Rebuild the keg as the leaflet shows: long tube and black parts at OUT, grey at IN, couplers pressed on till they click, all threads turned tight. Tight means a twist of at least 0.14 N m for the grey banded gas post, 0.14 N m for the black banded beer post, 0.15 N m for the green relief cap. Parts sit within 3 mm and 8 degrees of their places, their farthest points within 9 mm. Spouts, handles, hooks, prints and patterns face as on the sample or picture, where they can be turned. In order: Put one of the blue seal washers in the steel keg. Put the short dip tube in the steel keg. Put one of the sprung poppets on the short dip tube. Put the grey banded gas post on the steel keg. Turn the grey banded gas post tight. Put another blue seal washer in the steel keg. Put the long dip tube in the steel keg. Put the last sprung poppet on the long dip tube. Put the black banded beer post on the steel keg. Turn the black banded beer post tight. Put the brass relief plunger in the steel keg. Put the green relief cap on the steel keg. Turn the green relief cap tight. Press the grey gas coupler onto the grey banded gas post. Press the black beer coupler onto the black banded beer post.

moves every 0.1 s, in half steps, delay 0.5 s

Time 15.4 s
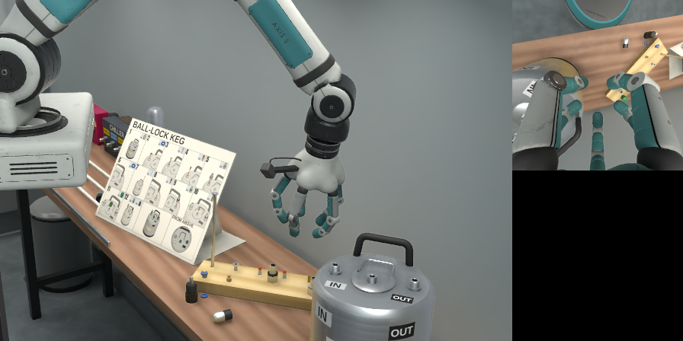C521 R522640543483597518555494584062t500461647i537488647m523531647r477531647l464488647e464504533

R463522540506528521500t500489500i512496500m507510500r493510500l489496500
R464524538504528523500t500489500i512496500m507510500r493510500l489496500
R464524538503526525500t500490500i510497500m506509500r494509500l490497500
R463524540503526525500
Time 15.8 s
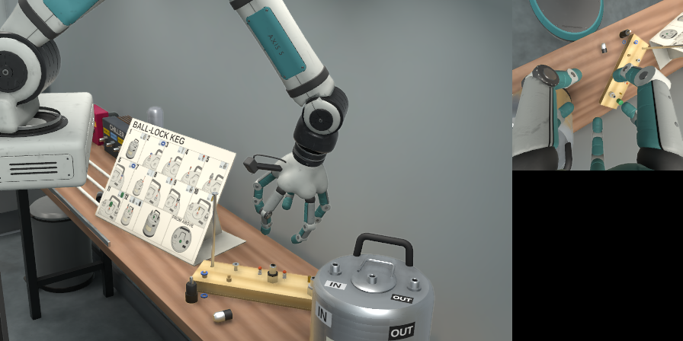C521 R512645554473592528574501567093t500445647i551483647m532544647r468544647l449483647e467507535

R464526538501526524500m502503500
R464528538501526524500
R466528536501526524500
R466530536501524526500
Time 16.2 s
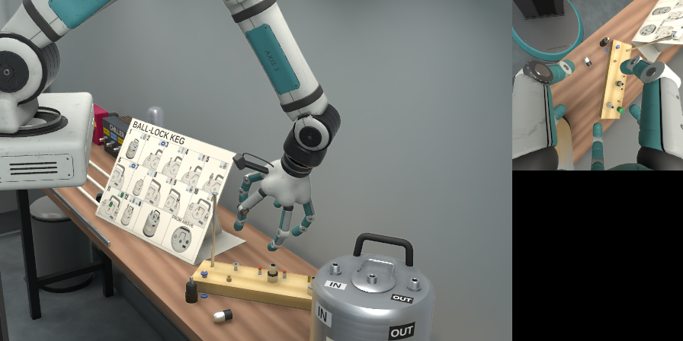C521 R505649563466587536585512551118t500433647i564479647m539554647r461554647l437479647e470511537

R466530536501522526500
R466532536499522528500
R468534535499522528500
R468534535499522528500
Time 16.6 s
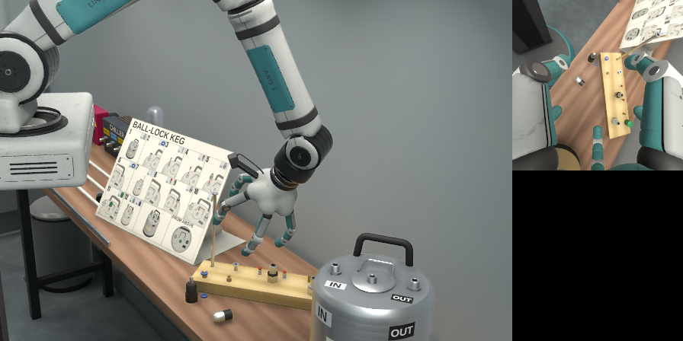C521 R497656572458579545590529534127t500428647i568478647m542558647r458558647l432478647e475518540

R468534533497520528500
R470536531497518526500
R471536529498514520500
R471536529499508512500
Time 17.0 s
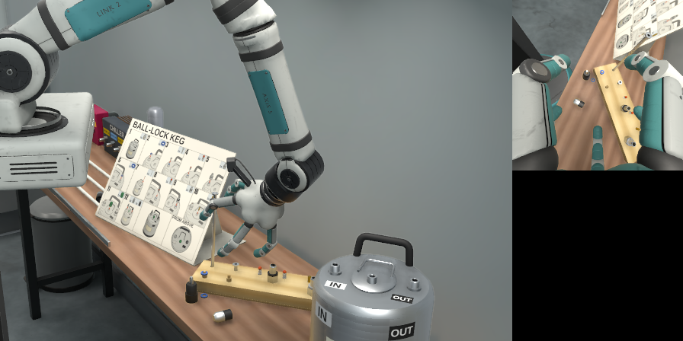C521 R490663581450569552586548518127t500428647i568478647m542558647r458558647l432478647e480528543

R471538529
R468542531
R469544529
R471544527
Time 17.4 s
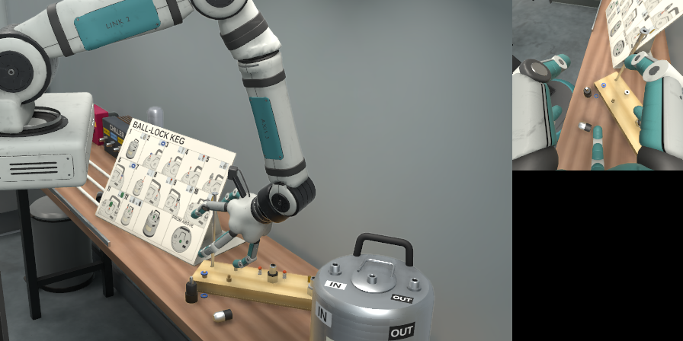C521 R483671589445559559575565505127t500428647i568478647m542558647r458558647l432478647e484538547

R480534520500502500500
R485520512
R491508505
hold
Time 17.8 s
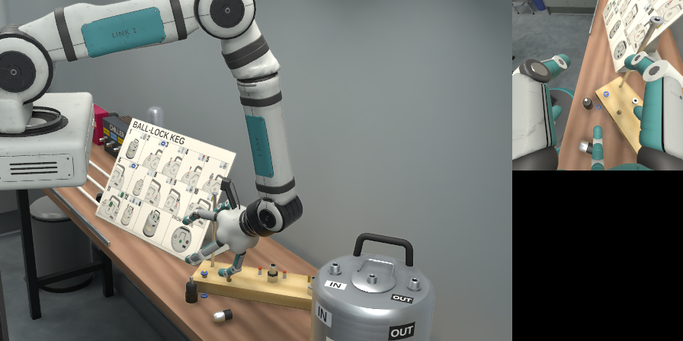C521 R476680596444558559573568503127t500428647i568478647m542558647r458558647l432478647e485547554

R498498498
hold
R498500500
R491510507
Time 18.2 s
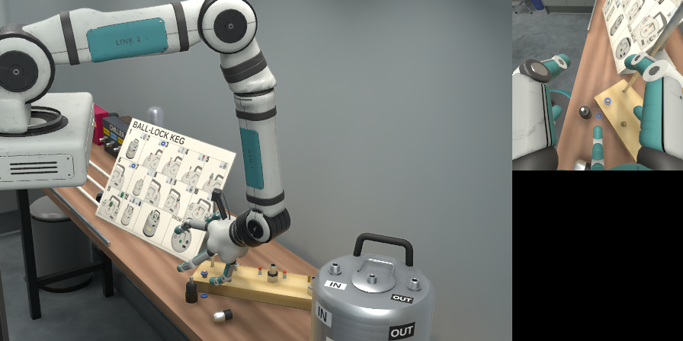C521 R472687600444558560573568502127t500428647i568478647m542558647r458558647l432478647e486551557

R482520516
R477526522
R480526520
R485526512
R491524505
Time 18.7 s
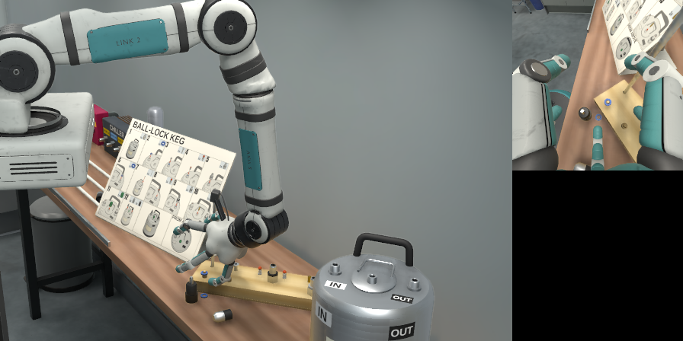C521 R471689602444558560573568502127t500428647i568478647m542558647r458558647l432478647e485552558

R496518502
R498512500
R498510498
R498508498
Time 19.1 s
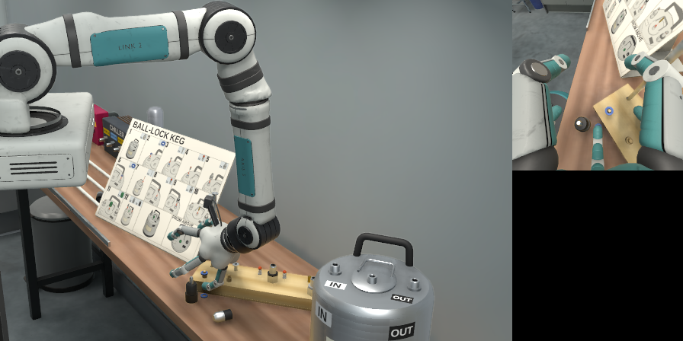C521 R468694606444558560573568502127t500428647i568478647m542558647r458558647l432478647e485558562

R498504498
hold
Rt500500499r497503499
Rr496504499
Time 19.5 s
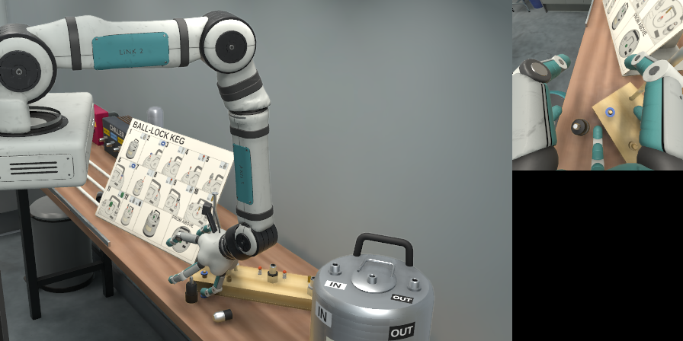C521 R467698606444558560573568502126t500428647i568478647m542558647r459557647l432478647e485562563

R500500498
R503500494502498498500r496505499
R507500491502496498500r496506499
R511500487500494498500r495507499
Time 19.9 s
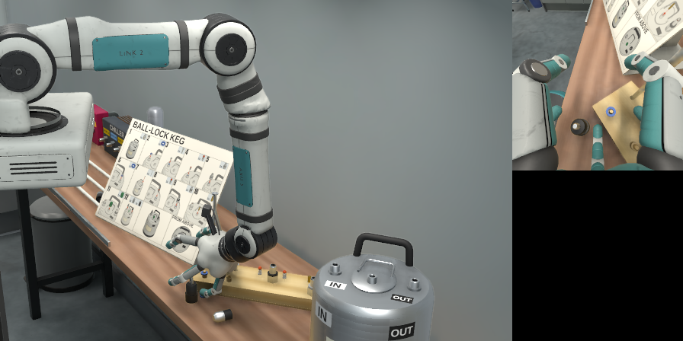C521 R467699606444558560573568502125t500428647i568478647m542558647r460555647l432478647e485562563

R516500484500494498500
R523500478500492496500r495508499
R527500473498490496500r494509499
R530500469497488494500
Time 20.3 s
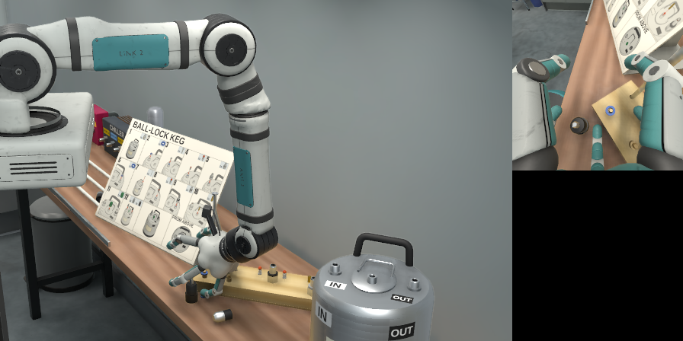C521 R468699605444558559574567504125t500428646i568478647m542558647r459555647l432478647e485562562

R532502467499486494500r494510498
R532502467499486494500r493510498
R532502465499486494500r493511498
R532502465499486494500
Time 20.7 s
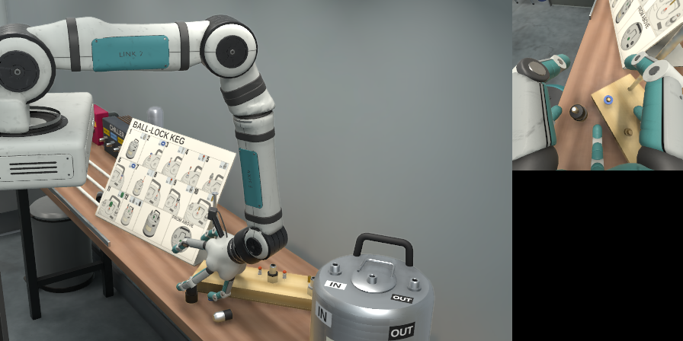C521 R473699601442560555575566508125t500428646i568478647m542558647r460555647l432478647e486562559

R530504463499484494500r492511498
R530504463499484492500
R531504461499484492500r491512498
R531504461499484494500
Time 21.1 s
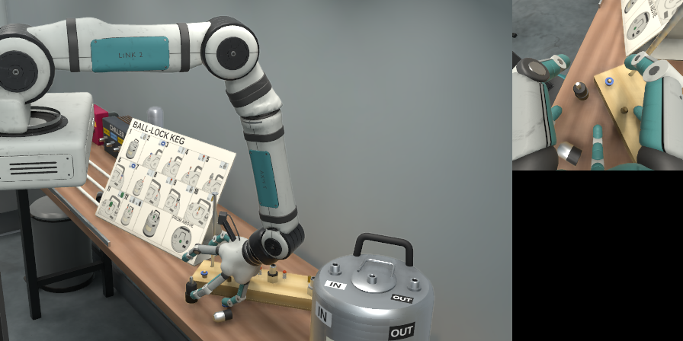C521 R480699594440563549577562515126t500428646i568478647m542558647r460556647l432478647e487563556

R529504461499486494500r490513497
R526504463499486494500
R522504464499486494500r489513497
R517506470498488496500r489513497
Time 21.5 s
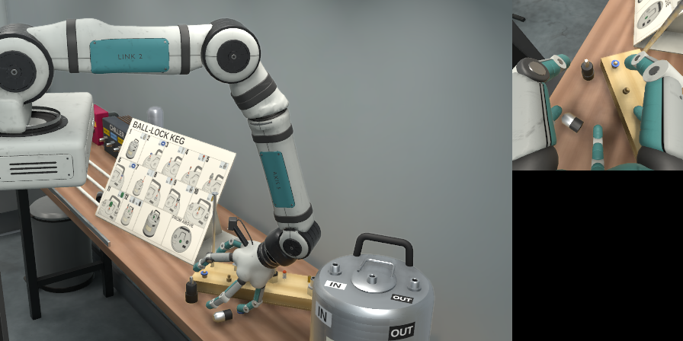C521 R488700585438568540578557525126t500428646i568478647m542558647r460556647l432478647e488563552

R513506475500490496500r489513497
R508504483500494498500
R503502490500496500500r489514497
R498492496r489514497
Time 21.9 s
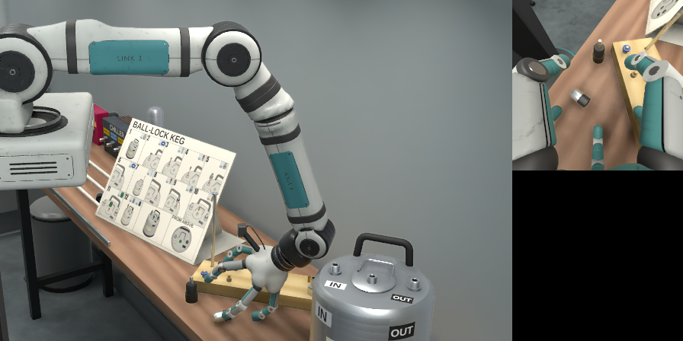C521 R493700578438571533578554531126t500428646i568478647m542558647r459557647l432478647e488564550

R498482498
R500474496500496496500
R503468494501494488500r497503499
R507458495502490482500r506492502
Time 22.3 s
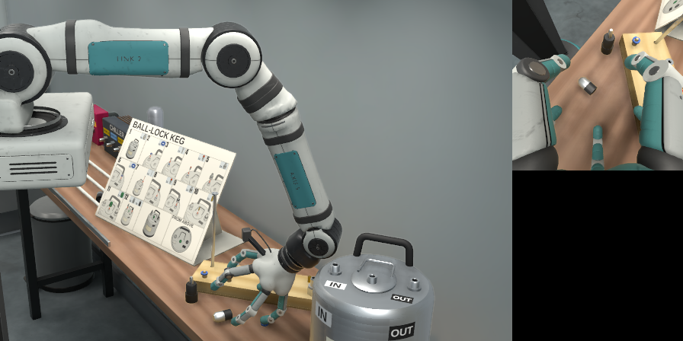C521 R496700575439573530578551535127t500428646i568478647m542558647r458558646l432478647e489564548

R511450495500484478500r509489503
R513448495501482476500r508490502
R511450495501484476500
R509456493500486480500
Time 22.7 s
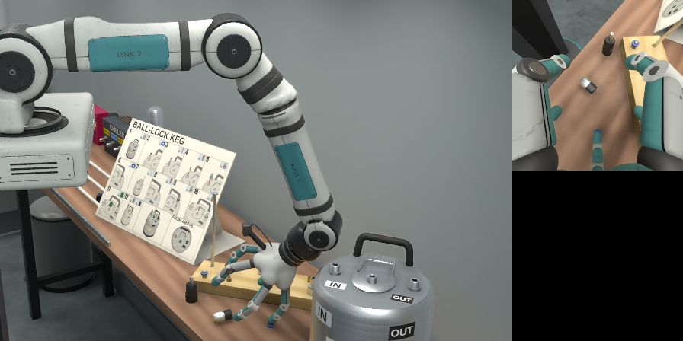C521 R497695574441576529580548537138t500428646i568478647m542558647r448570644l432478647e488557549

R507464495500488484500
R504476496499492488500
R502484498499496492500
R500492498
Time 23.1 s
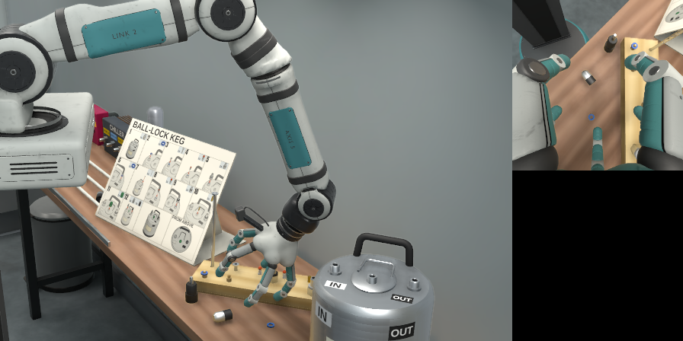C521 R500685573453585523582533547128t500428646i568478647m542558647r457559646l432478647e484540550

R500496498
hold
hold
Ri501499500l499500499
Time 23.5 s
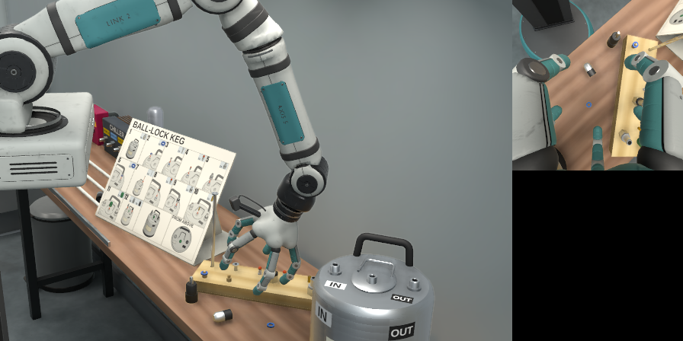C521 R501679573460590519581525552128t500428646i568478647m542558647r457559646l432478647e481532551

Rt500497501i508497499m502502500r499502501l492497499
Rt500491501i520493497m505507500r495507501l477492496
Rt500489501i533489490m509512500r492511500l466489490
Rt500486500i532490487m509512500r492511500l468490486
Ri521493489
Ri510497493l490497493
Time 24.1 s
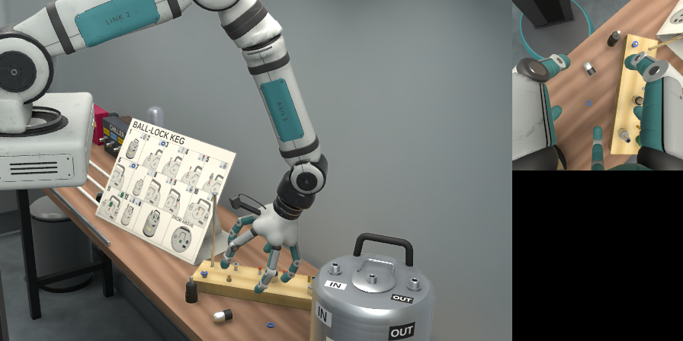C521 R502679573460590519581525553128t500428646i568478647m542558647r457559646l432478647e481532551

Ri507498494r499501500l493498495
Rl495498496
R498498498500498500500t500502500m499499500r501499500
R498500498500496498500t500505500m497496500r503495500
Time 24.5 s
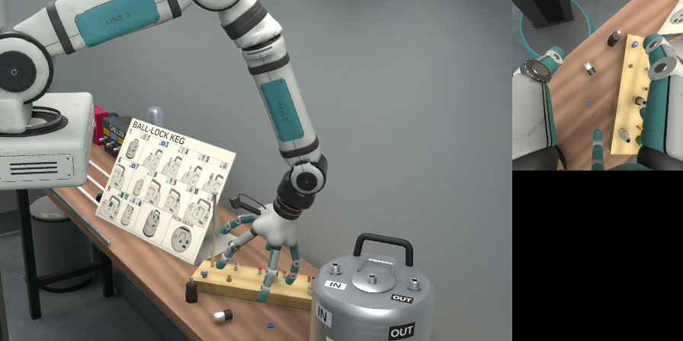C521 R502679573460590519581525552158t500412647i605466635m553572647r448572647l394466635e481532551

R500502498502494496500t500508500m495493500r505493500
R500504496503492494500t500510499m494492499r506492499
R502506496503490492500t500509499m494492499r506492499
R502508496503488492500t500507499m494492499r506492499
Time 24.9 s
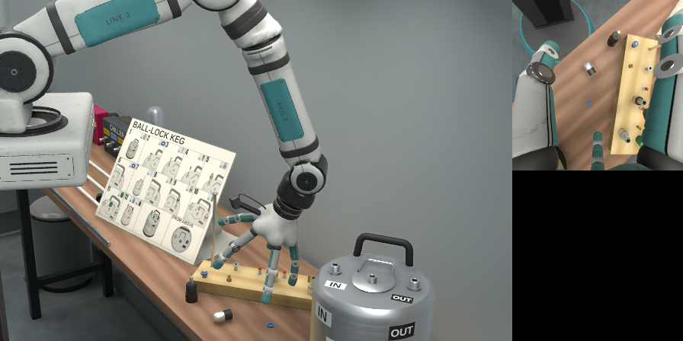C521 R502679573460590519581525553158t500410647i611464630m553573647r447573647l388464630e481532551

R502508496503486492500t500506500m494492500r506492500
R502508498503486492500t500506500m494491500r506491500
R502506498503488492500t500507500m494491500r507491500
R502506496501488492500t500507500m493491500r507491500
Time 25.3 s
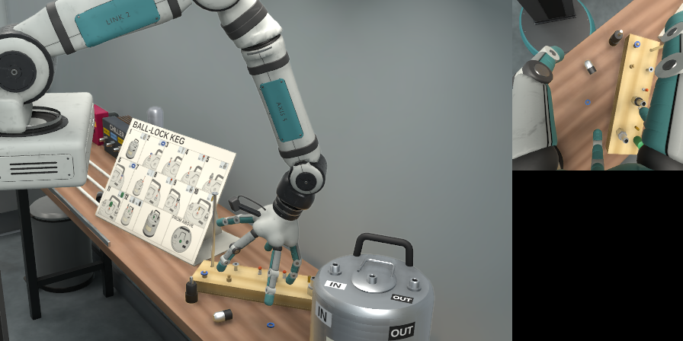C521 R502680572462591518579522557142t500421647i612464630m546564647r454564647l387463629e481532552

R502506496501486490500t500508500m493491500r507491500
R502508498503486492500t500508500m493491500r507491500
R502508496503486492500t500508500m493490500r507490500
R502508496501486492500t500508500m493490499r507490499
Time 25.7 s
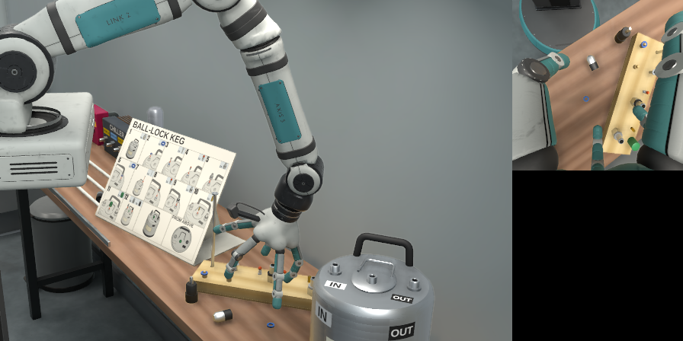C521 R503682572465592516574516566120t500429646i612464630m539554647r461554647l387463629e481532552

R502506498501488492500t500508500m493490495r507490495
R500506498501488492500t500509500m493491491r507491491
R502508496501486492500t500510500m494491488r506491488
R502508496503486492500t500511496m494492491r506492491
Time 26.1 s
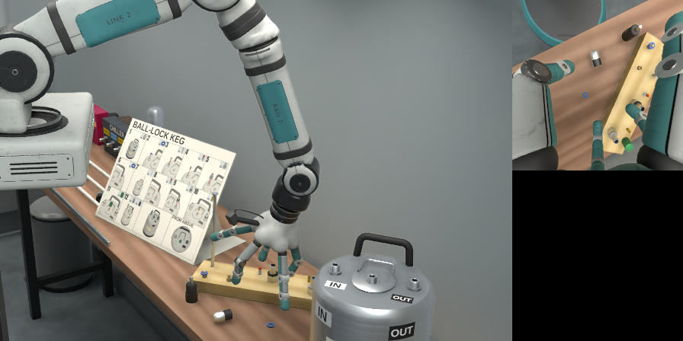C521 R504684572470594514567511573095t500439646i612464630m531543646r469543646l387463629e481533553

R502506496501486492500t500511492m494492495r506492495
R502506496501486494500t500511489m494492498r506491498
R502508498501486494500t500510490m496495499r503495499
R502508496501486492500t500510494m497496500r503496500
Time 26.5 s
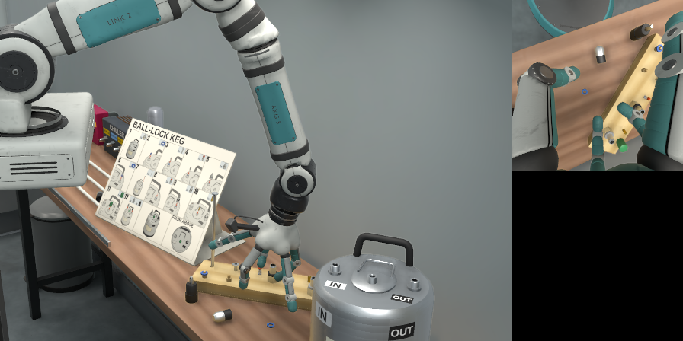C521 R505686572474596512560506580067t500450646i612464630m522530640r478530640l387463629e481533554

R502508496501488492500t500509497m498497500
R502506496501488494500t500507499
R502506498501486494500t500506500
R502508498499486492500t500499500m499499499r501498499
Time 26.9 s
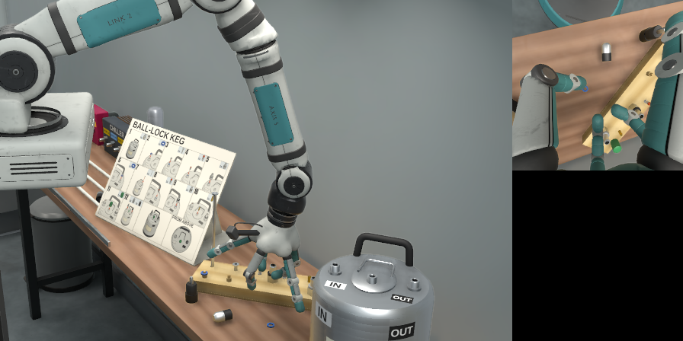C521 R506689571478597510550502587039t500466635i612464630m514520633r486520633l387463629e481534555

R500508496499486492500t500500498i497501503m498497498r503496498l502501502
R500506496501486494500t500501500i501500499m500499500r500499500l501500500
R502506496501486494500t500505499i499500501m499498499r501498499l501500501
R502508498499486494500t500507497i495502505m498497497r502497497l504501503
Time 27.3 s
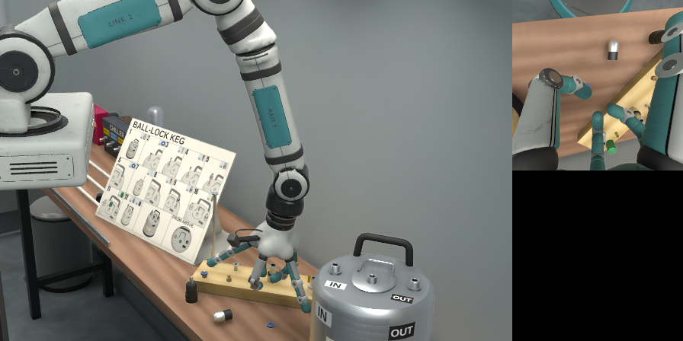C521 R507690571482598509542500591030t500475632i612464630m513518633r487518633l387463629e481535556

R502508498499486494500t500501501i501499499m501502501r499502501l499500499
R502506496499486492500i502499498
R502506496499486492500r498503502
R502508498499486494500i503499497
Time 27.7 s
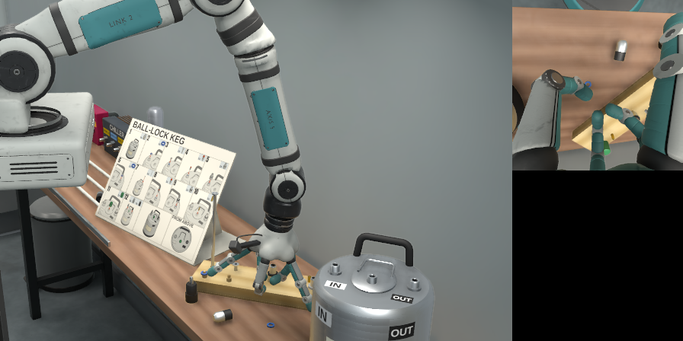C521 R508692571486599507531498595026t500476632i611464630m512516632r489516632l389464630e481535557

R502508496499486494500
R502508496499486494500
R502508498499486494500
R502506498499486494500
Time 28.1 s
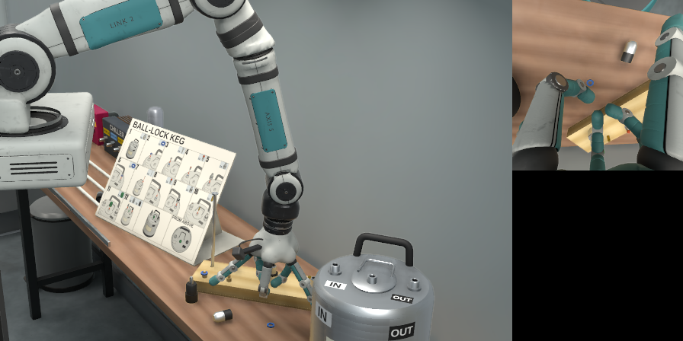C521 R509694570491599504521498598025t500479632i610464631m512517632r488516632l388464630e481536558

R502506496499486494500
R502506496498488496500
R500504498498490496500
R500502498498492496500
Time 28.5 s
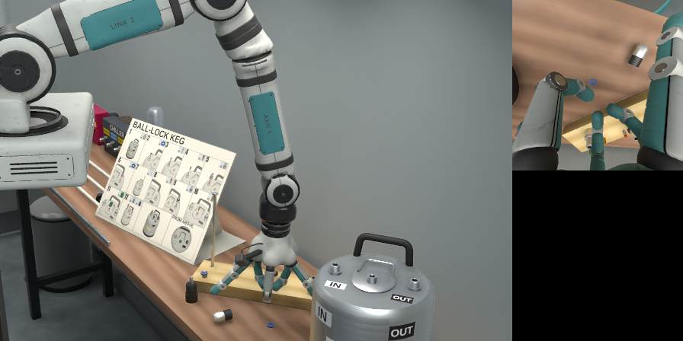C521 R510697570495600502509498600027t500479633i611464631m513517633r488517633l388464629e481538559

R498502498
hold
hold
hold
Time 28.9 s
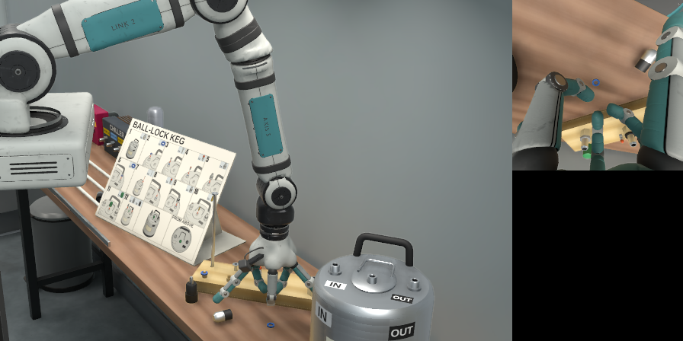C521 R511698570499600501498499600027t500479633i611464631m513517633r488517633l388464629e481539560

R500516496
R500536496
R498544498
R498544498
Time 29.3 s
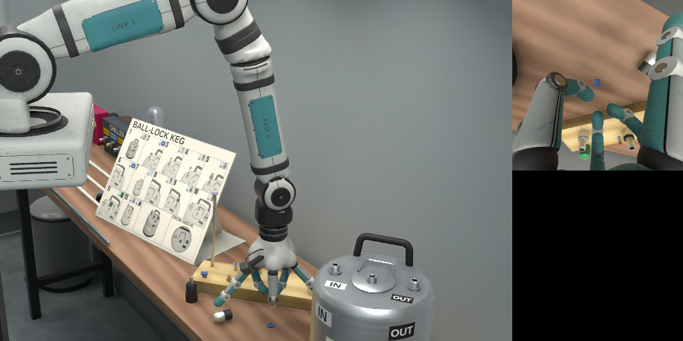C521 R511699570500600500497500600027t500479633i611464631m513517633r488517633l388464629e481539560

R498538498
R498528498
R498518498
R498512498
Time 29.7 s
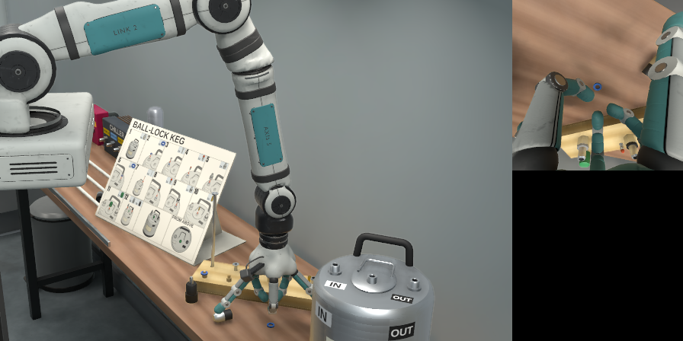C521 R511707570499600500497500600027t500479633i611464631m513517633r488517633l388464629e483545561

R500510498
R500510498
R498508498
R498508498
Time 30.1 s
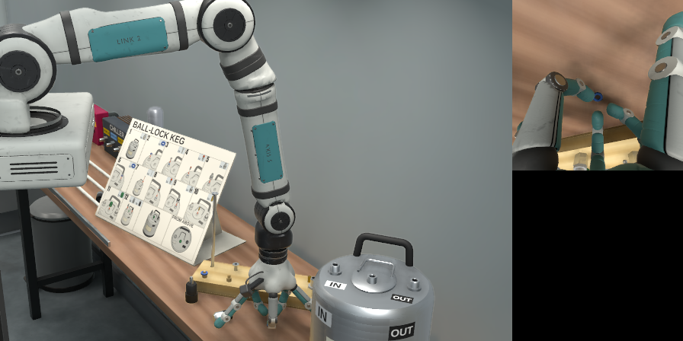C521 R511713570500600500497500600027t500479633i611464631m513517633r488517633l388464629e484552561

hold
hold
hold
Rt500504500i502500498m498497500r502497500
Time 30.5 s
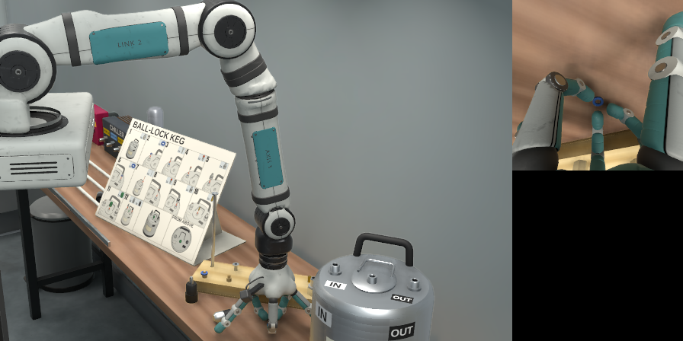C521 R511715570500600500497500600027t500479633i611464631m513517633r488517633l388464629e485554561

Rt500506500m497496500r503496500
Rm497496500r503496500
Rt500505500i502499498m497496500r503496500
Rt500505500m497496500r503496500
Rt500505500m497496500r503496500
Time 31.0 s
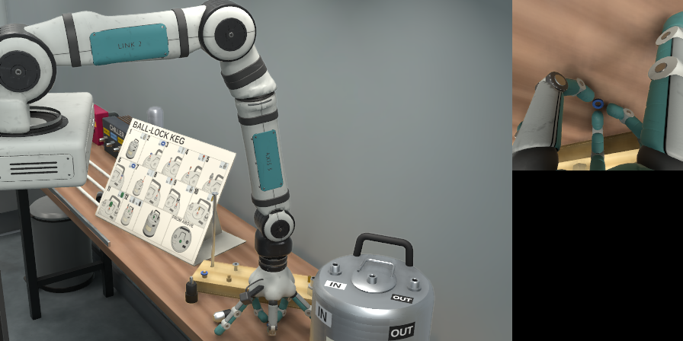C521 R511716570500600500497500600026t500479633i611464631m512517633r488517633l388464629e485555561

Rt500506500m497496500r503496500
R498500498500498500500t500502498m499498498r501499498
Rt500504496i499500501m498497496r503497496l504501503
Ri495501504l506502505
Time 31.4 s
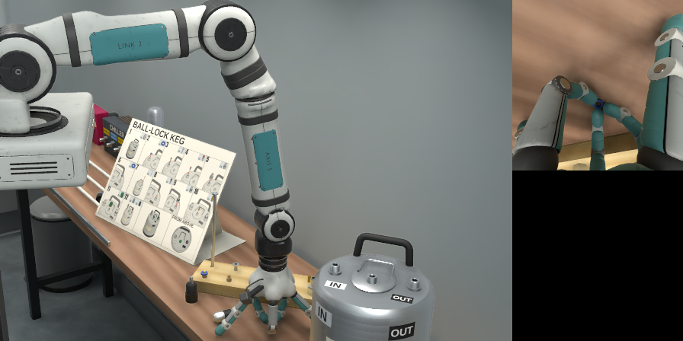C521 R511716570500600500497500600013t500487633i611464631m509512633r491512633l388464629e485555561

Ri494502505l506502505
Ri494502505l506502505
Ri494502505m497497497l506502505
Ri494502505l506502504
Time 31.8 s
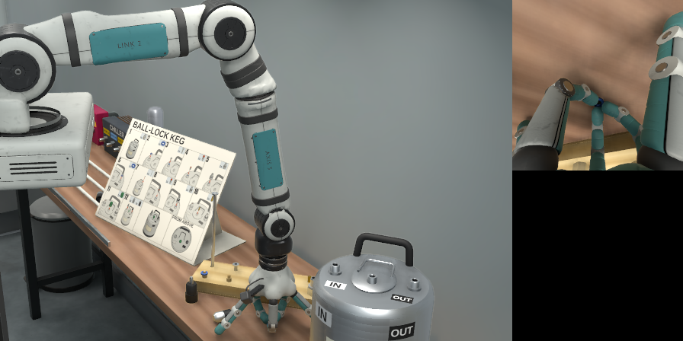C521 R511716570500600500496500600011t500488633i611464631m509512633r492511633l389464630e485555561

R498500500i496502503l506502504
R498496500
R498490500i497501502l506502504
R498484498
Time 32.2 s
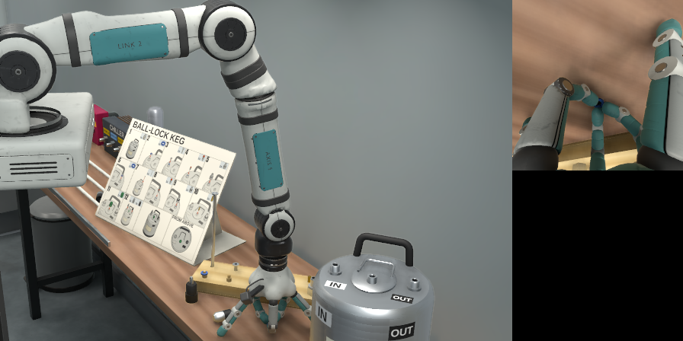C521 R511716569500600500496500600011t500488633i606465635m509512633r492511633l394466635e485555561

R498482498l505502503
R500486498l504501503
hold
R498496498l504501502
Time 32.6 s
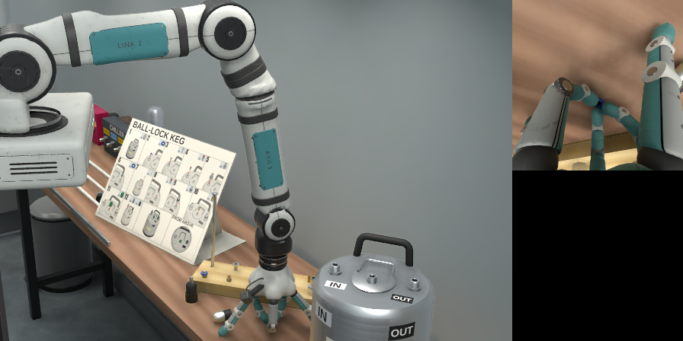C521 R511715570500600500496500600011t500488633i601467639m509512633r492511633l398467637e485554561

Rl504501502
hold
R498490498
R498474498
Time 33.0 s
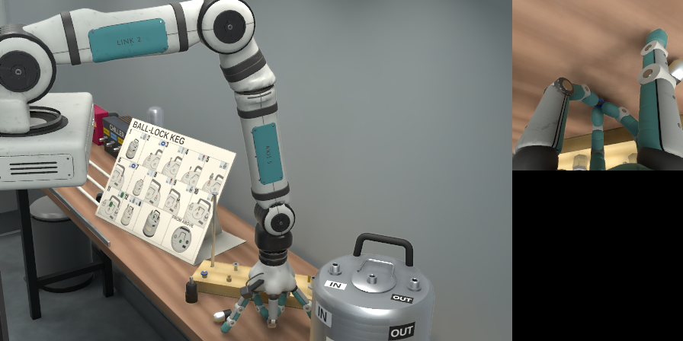C521 R511713570500600500496500600011t500488633i598468641m509512633r492511633l403468641e484552561

R500456500
R500442498500502500500
R498432498500510500500
R498428496500522500500
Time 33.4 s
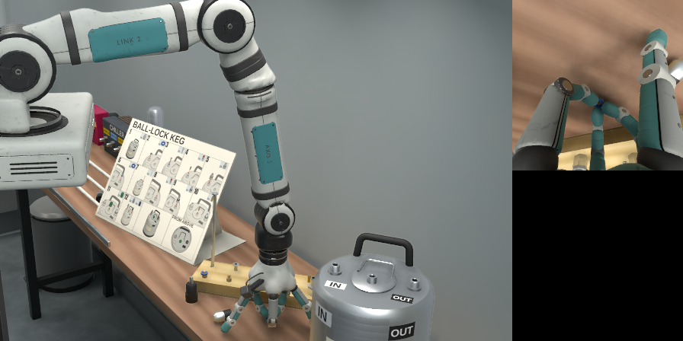C521 R511712570500600500496500600011t500488633i598468641m509512633r492511633l406469643e484551561

R500426496500530500500
R500424496500534500500
R500420496500534500500
R500420496500534502500
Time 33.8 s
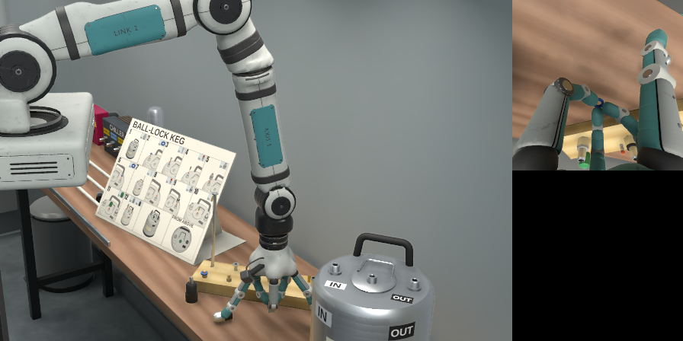C521 R511698570500600500502500600011t500488633i598468641m509512633r492511633l407469643e482540560

R500420496500536502500
R500420496500536500500
R500420496500536500500
R499420494500536500500
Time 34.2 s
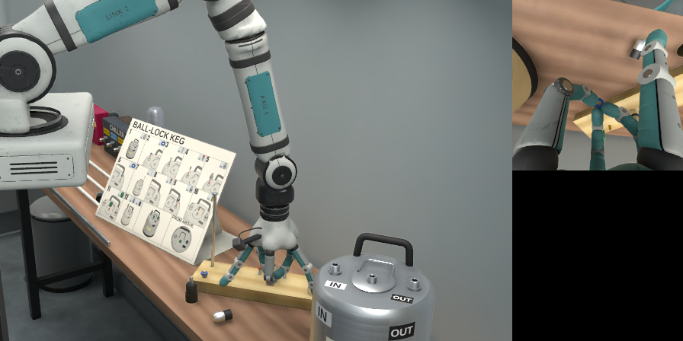C521 R511683569500600500524500597011t500488633i598468641m509512633r492511633l407469643e476525558

R501420494500534500500
R503420492500534502500
R505420489500534502500
R510424479500536500500
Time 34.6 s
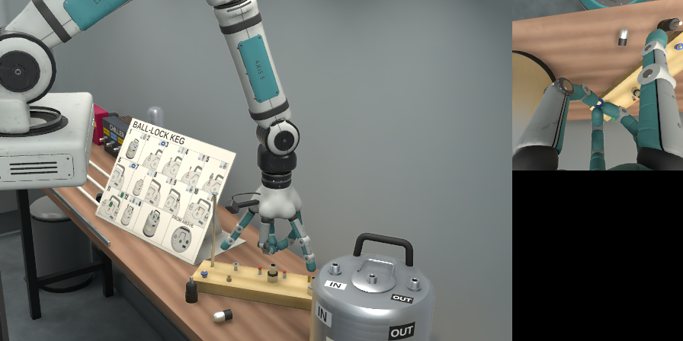C521 R512665569500600500550500587011t500488633i598468641m509512633r492511633l407469643e468511555

R518430468500536500500
R525440457500534500500
R530452447500534500500
R535466438500536500500
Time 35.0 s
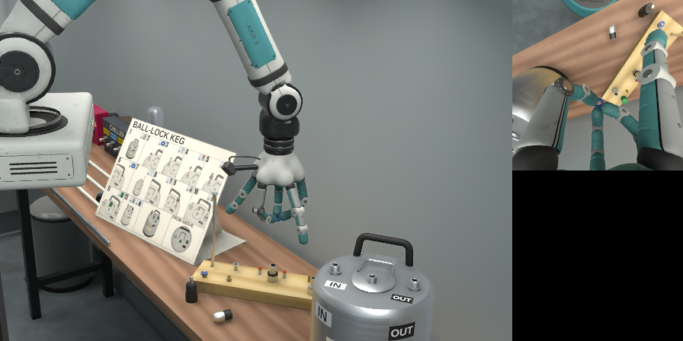C521 R513647567500600500571500570011t500488633i598468641m509512633r492511633l407469643e458500551

R538480432500536500500
R538494430500534500500
R540500430500534500500
R540502430500536500500
